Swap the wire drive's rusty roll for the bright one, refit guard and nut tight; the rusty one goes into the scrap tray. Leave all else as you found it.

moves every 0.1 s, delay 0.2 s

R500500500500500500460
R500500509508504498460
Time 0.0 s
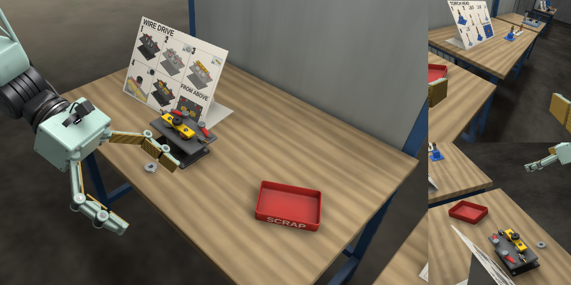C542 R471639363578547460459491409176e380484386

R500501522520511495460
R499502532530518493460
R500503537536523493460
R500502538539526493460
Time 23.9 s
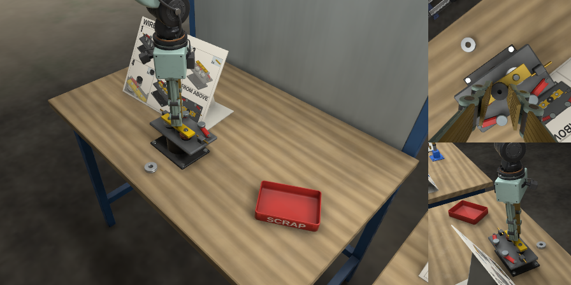C542 R472667466500600500484500599031e396508416

R500500500500460500500
R500500500500460500500
R500500500501461500500
R500500500500461500500
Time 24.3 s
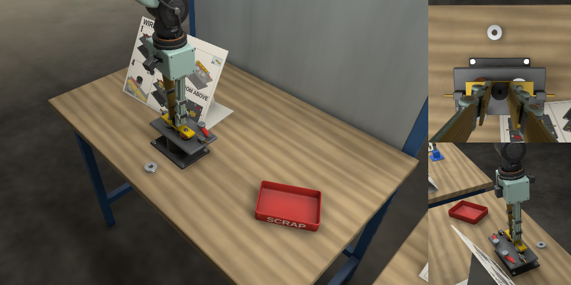C542 R472667466500600500430500572031e396508416

R500500500500460500500
R500500500500460500500
R500500500500460500500
R500500500500461500500
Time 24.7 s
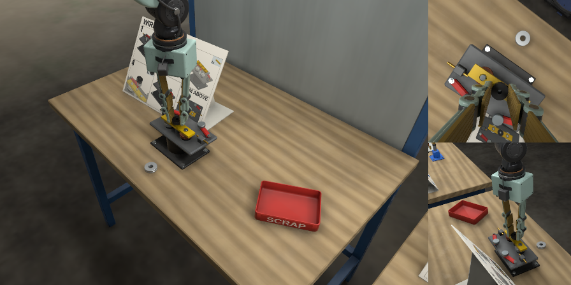C542 R472667466500600500402500518031e396508416

R500500500500461500500
R500500500500460500500
R500500500500460500500
R500500500500460500500
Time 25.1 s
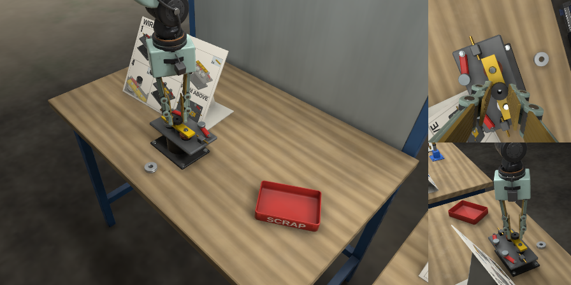C542 R472667466500600500413500451031e396508416

R500500500500460500500
R500500500500461500500
R500500500500461500500
R500500500500460500500
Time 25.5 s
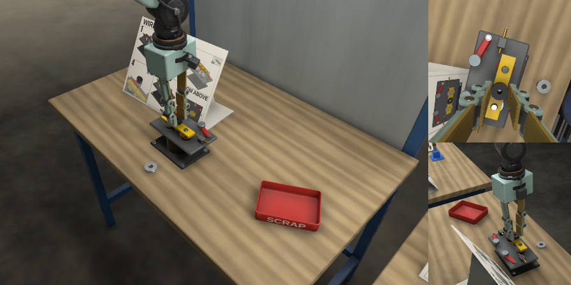C542 R472667466500600500450500413031e396508416

R500500500500460500500
R500500500500461500500
R500500500500461500500
R500500500500467500510
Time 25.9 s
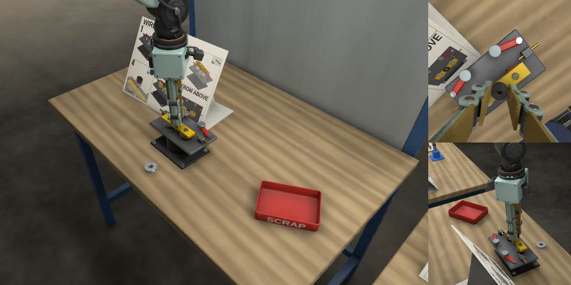C542 R472667466500600500509500400031e396508416

R500500500500482500509
hold
hold
R500500500500507500500
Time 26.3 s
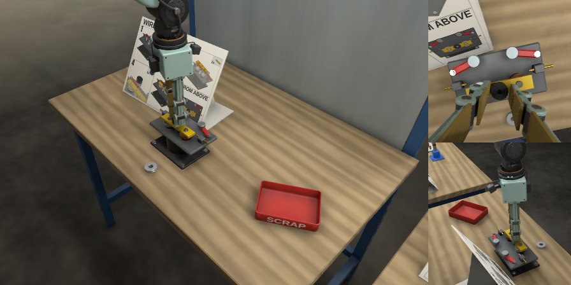C542 R472667466500600500540500408040e396508416

R500500500500523500500
R500500500500536500500
R500499500500541500500
R500499500500541500500
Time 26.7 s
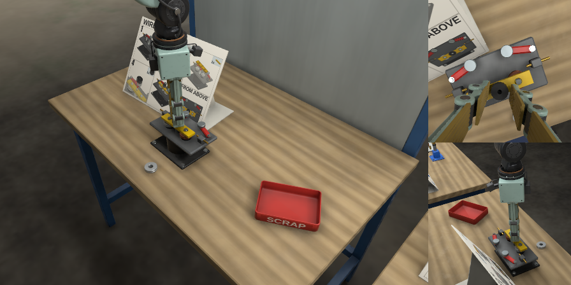C542 R472667466500600500510500400040e396508416

R500500500500540500500
R500501500500541500500
R500500500500541500500
R500500500500540500500
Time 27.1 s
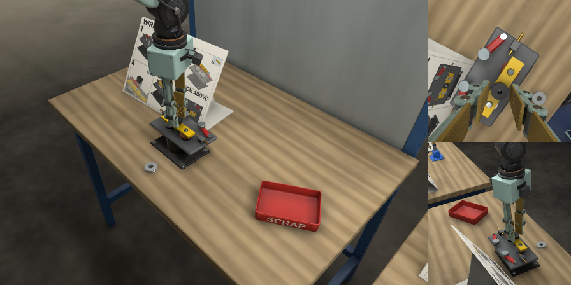C542 R472667466500600500448500414040e396508416

R500500500500540500500
R500500500500541500500
R500500500500540500500
R500500500500540500500
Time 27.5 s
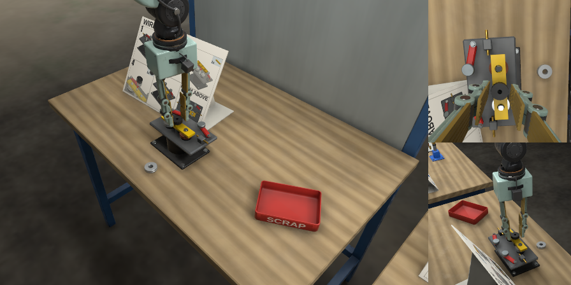C542 R472667466500600501408500461040e396508415

R500500500500541500500
R500500499500541500500
R500500500500540501500
R500500500500540501500
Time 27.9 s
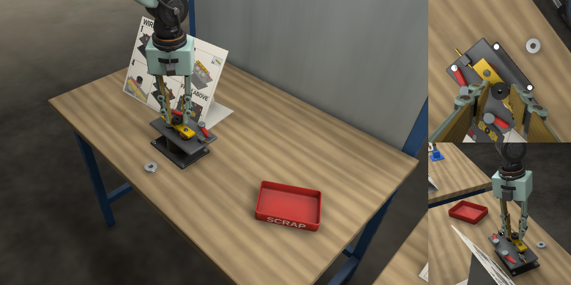C542 R472667466500600500405500530040e396507415

R500500500500540500500
R500500500500540500500
R500500500500540500500
R500500500500540500500
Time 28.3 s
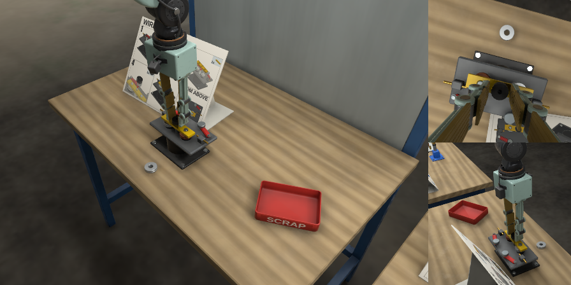C542 R472667466500600501434500575040e396508415

R500499500500541500500
R500500500500541500500
R500501500500541500500
R500500500500540501500
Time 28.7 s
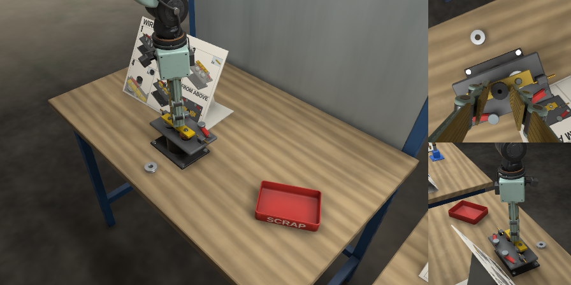C542 R472667466500600500491500600040e396507416

R500500500500540501500
R500500500500540500500
R500500500500540500500
R500500500500540500500
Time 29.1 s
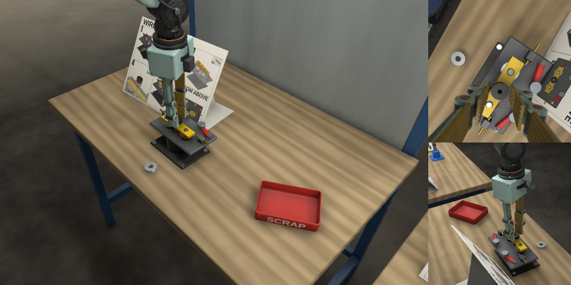C542 R472667466500600500558500582040e396508416

R500500500500541500500
R500500500500534500500
R500500500500518500500
hold
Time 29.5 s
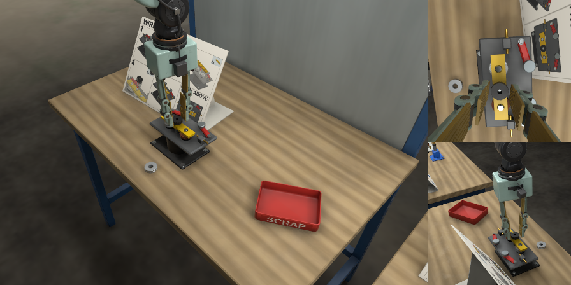C542 R472667466500600500592500540040e396508416

hold
R500500500500500500460
R500500500500500500500
hold
hold
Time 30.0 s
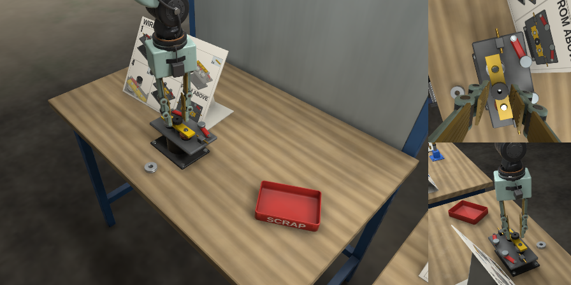C542 R472667466500600500592500539031e396508416

hold
hold
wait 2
R500500500500482500500
R500500500500465500500
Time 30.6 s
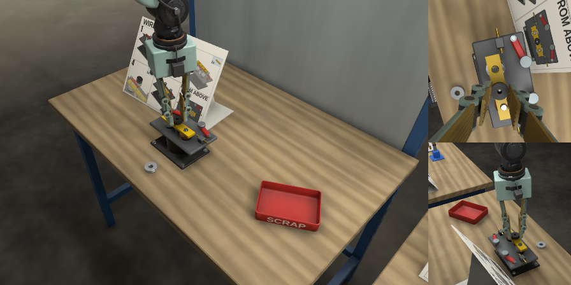C542 R472667466500600500591500542030e396508416

R500500500500460500500
R500500500500459500500
R500500500500459500500
R500500500500460500500
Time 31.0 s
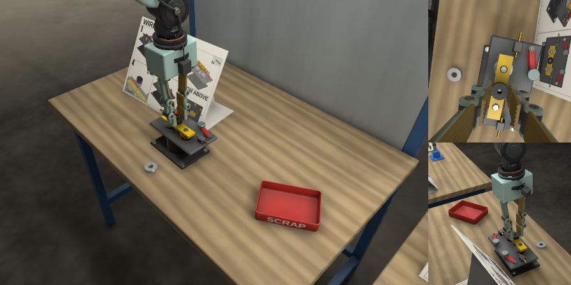C542 R472667466500600500555500583030e396508416

R500500500500460500500
R500500500500459500500
R500500500501459500500
R500500500501460500500
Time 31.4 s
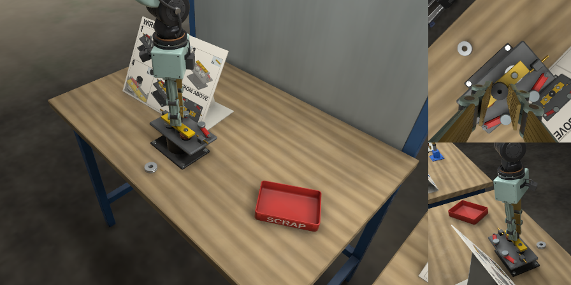C542 R472667466500600500496500600030e396508416

R500500500500460500500
R500500500500459500500
R500500500501459500500
R500500499501460500500
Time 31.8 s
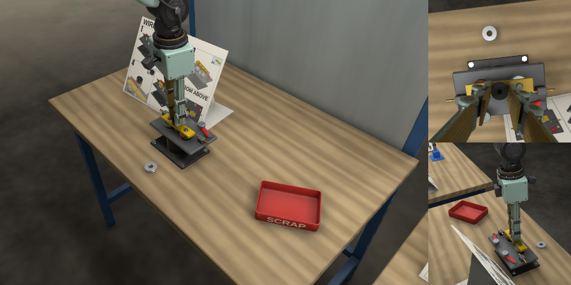C542 R472667466500600500438500579030e396508416

R500500500500460500500
R500500500500460500500
R500500500500459500500
R500500499500459500500
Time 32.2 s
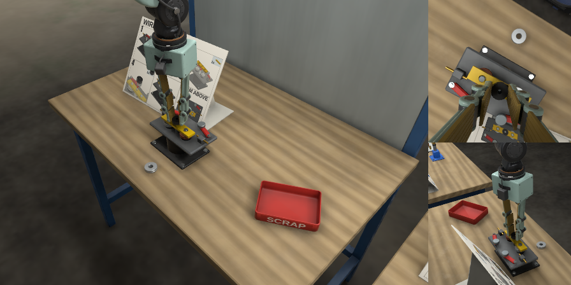C542 R472667466500600500404500528030e396508416

R500500500500459500500
R500500500500460500500
R500500500500460500500
R500500499500459500500
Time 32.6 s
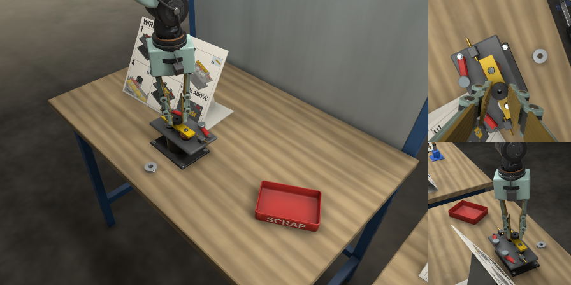C542 R472667466500600500406500466030e396508416

R500500500500459500500
R500500500499460500500
R500500500500460500500
R501500500500459500500
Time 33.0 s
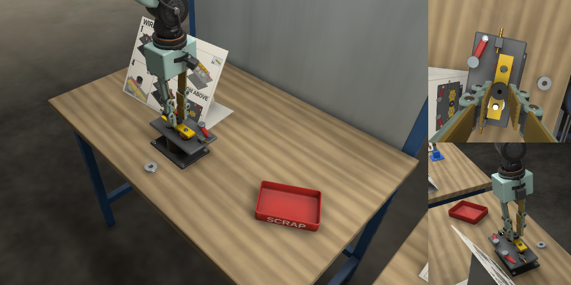C542 R472667466500600500444500417030e396508416

R501500500500460500500
R500500500500460499500
R500500500500459499500
R500500500500462500510
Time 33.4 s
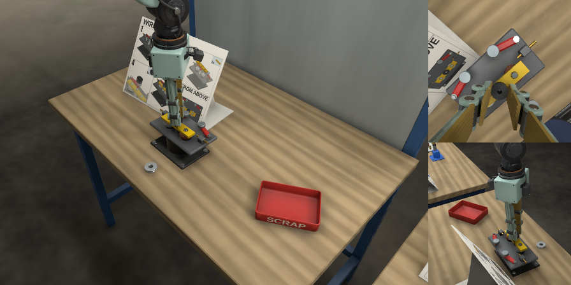C542 R472667466500600500503500400030e396508415

R501500500500477500509
hold
hold
R500500500500504500500
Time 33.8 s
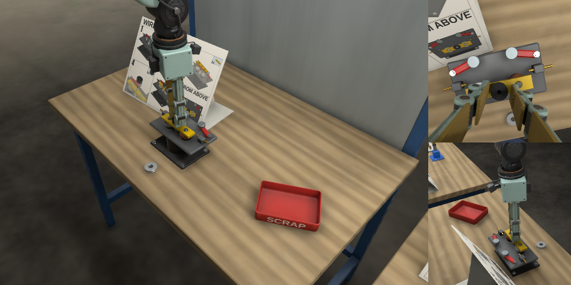C542 R472667466500600500540500408040e396508416

R499500500500518500500
R500500500500533500500
R500500500500540500500
R500500500500541500500
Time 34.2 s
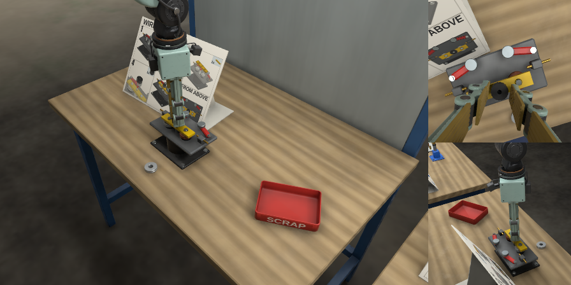C542 R472667466500600500514500401040e396507416

R500500500500540500500
R500500500500540500500
R500500500500541501500
R500500500500541501500
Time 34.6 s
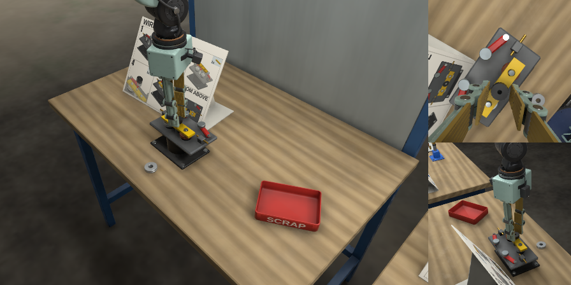C542 R472667466500600500446500416040e396507416

R500500500500541500500
R500500500500540500500
R500499500500540500500
R501500500500540500500
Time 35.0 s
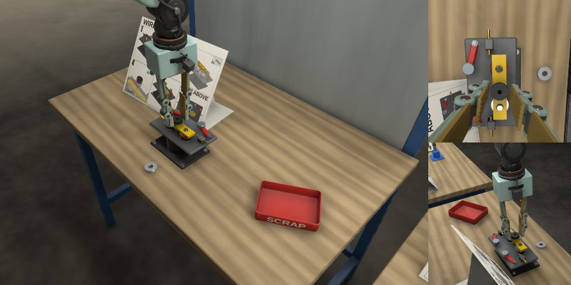C542 R472667466500600500407500464040e396508416

R500500500500540500500
R500500500500540500500
R500500500500540500500
R500500500500541500500
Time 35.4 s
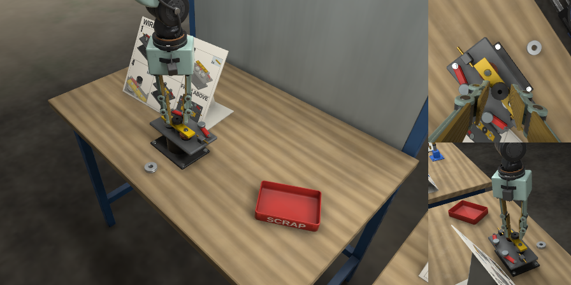C542 R472667466500600500402500517040e396508415

R500500500500541500500
R500500500500540500500
R500500500500540500500
R500500500500541500500
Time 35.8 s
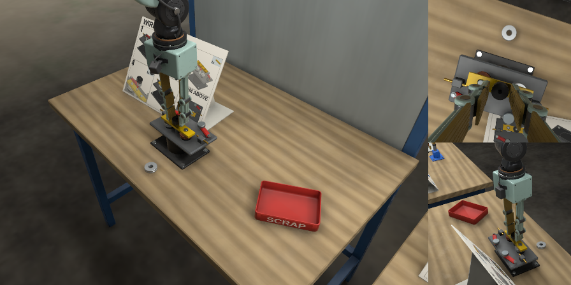C542 R472667466500600500437500577040e396507415

R499500500500540501500
R499500500500540501500
R500500500500540500500
R500500500500540500500
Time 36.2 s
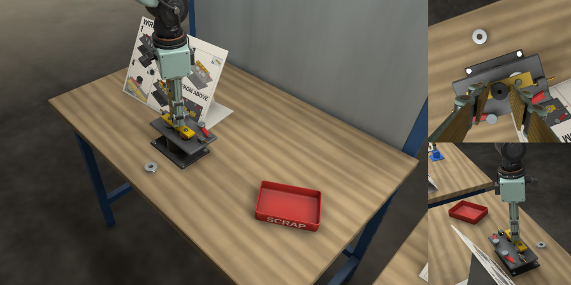C542 R472667466500600500494500600040e396508416

R500500500500540500500
R501501500500540500500
R500500500500541500500
R500500500500541500500
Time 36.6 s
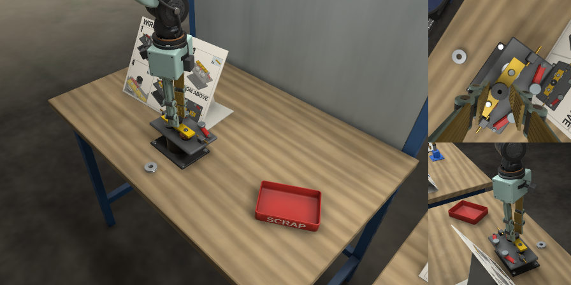C542 R472667466500600500554500584040e396508416

R500500500500540500500
R500500500500537500500
R500500500500523500500
R500499500500507500500
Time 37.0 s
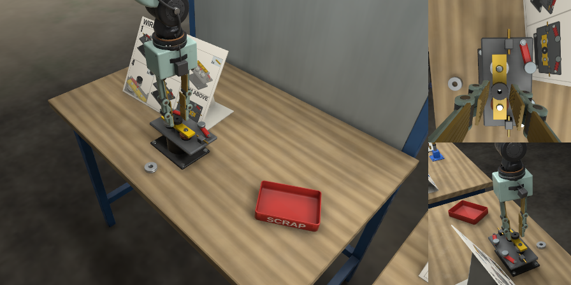C542 R472667466500600500589500545040e396508416

hold
R500500500500500500460
hold
hold
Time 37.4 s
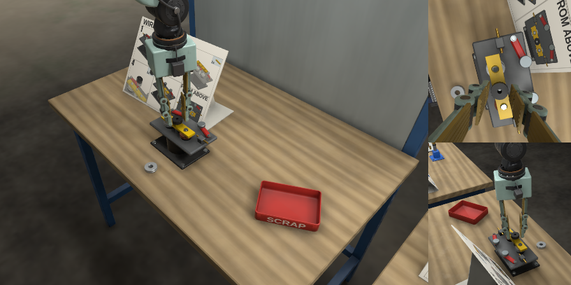C542 R472667466500600500592500539040e396508416

hold
hold
hold
hold
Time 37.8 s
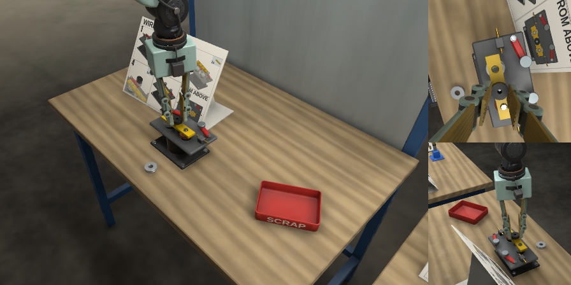C542 R472667466500600500592500539030e396508416

hold
R500500500500482500500
R500500500500465500500
R500499500500460500500
R500499500500460500500
R500499500500459500500
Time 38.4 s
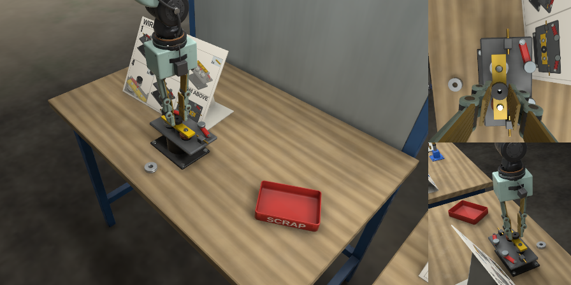C542 R472667466500600500568500573030e396507416

R500499500500459500500
R500499500500459500500
R500499500500460500500
R500499500500460500500
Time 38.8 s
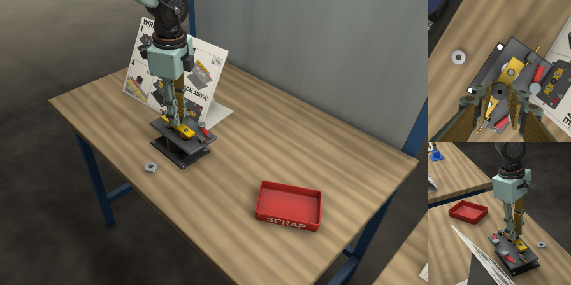C542 R472667466500600500511500599030e396508415

R500499500500460500500
R500498500500459500500
R500498500500459500500
R500498500500460500500
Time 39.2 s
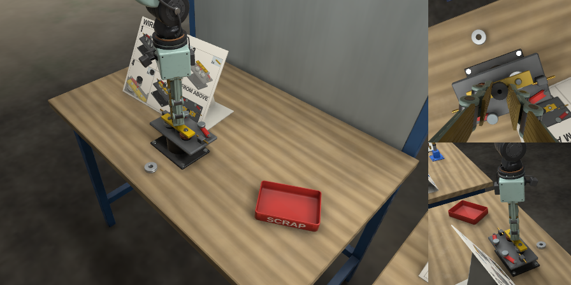C542 R472667466500600500451500587030e396508416

R500498500500460500500
R500498500500459499500
R500498500500459499500
R500498500500460500500
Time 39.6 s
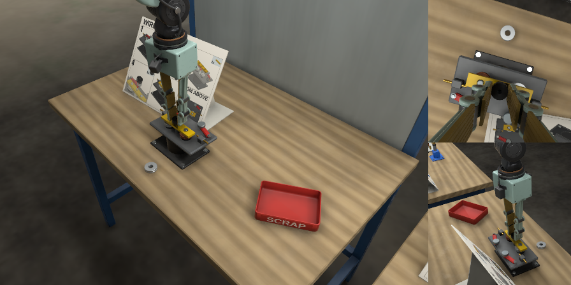C542 R472667466500600500409500542030e396508416

R500498499500460500500
R500498499500459500500
R500497500500459500500
R500497500500460500500
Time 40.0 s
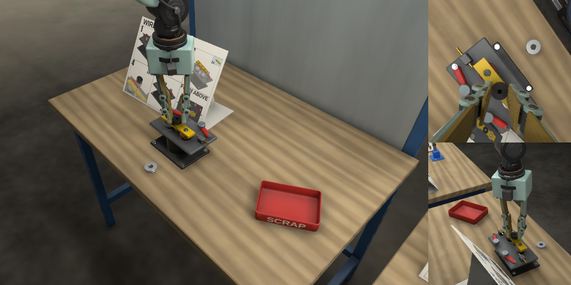C542 R472667466500600501402500481030e396507415

R500497500500460500500
R500497500500459499500
R500497500500459499500
R501497500500460500500
